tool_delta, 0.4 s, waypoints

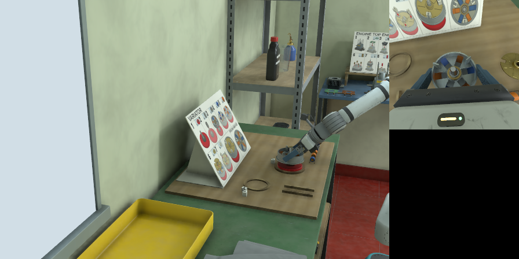R 387 723 1717, -64 70 32, 45 0 89, 102. Base. Camera 799, 0 34 94, 100 0 0

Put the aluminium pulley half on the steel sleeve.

R500500500500500500508 B500500500
